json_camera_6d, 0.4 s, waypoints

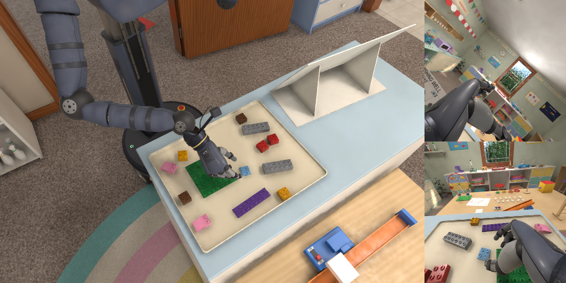R 75 80 909, 64 29 71, 23 81 -54, 29, tips 15 16 125, 15 77 125, 6 44 75, -10 40 66, -21 39 59. L 193 -456 746, -23 83 -52, -95 -7 30, 96, tips 15 12 123, 21 -106 124, 4 -106 125, -13 -107 122, -28 -104 102. Camera 1662, -3 -55 -84
{"right": {"position": [0.075, 0.080, 0.909], "rotation": [0.733, -0.506, -0.455, 0.226, 0.812, -0.538], "gripper": 0.029, "thumb": [0.015, 0.016, 0.125], "index": [0.015, 0.077, 0.125], "middle": [0.006, 0.044, 0.075], "ring": [-0.010, 0.040, 0.066], "little": [-0.021, 0.039, 0.059]}, "left": {"position": [0.193, -0.456, 0.746], "rotation": [-0.210, -0.559, -0.802, -0.951, -0.073, 0.300], "gripper": 0.096, "thumb": [0.015, 0.012, 0.123], "index": [0.021, -0.106, 0.124], "middle": [0.004, -0.106, 0.125], "ring": [-0.013, -0.107, 0.122], "little": [-0.028, -0.104, 0.102]}}

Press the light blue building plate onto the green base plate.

{"right": {"position": [0.081, 0.083, 0.918], "rotation": [0.732, -0.511, -0.451, 0.235, 0.811, -0.536], "gripper": 0.025, "thumb": [0.015, 0.021, 0.125], "index": [0.015, 0.073, 0.125], "middle": [0.006, 0.044, 0.074], "ring": [-0.010, 0.041, 0.065], "little": [-0.021, 0.039, 0.059]}, "left": {"position": [0.192, -0.456, 0.746], "rotation": [-0.210, -0.560, -0.802, -0.951, -0.073, 0.300], "gripper": 0.096, "thumb": [0.015, 0.012, 0.123], "index": [0.021, -0.106, 0.124], "middle": [0.004, -0.106, 0.125], "ring": [-0.013, -0.107, 0.122], "little": [-0.028, -0.104, 0.102]}}
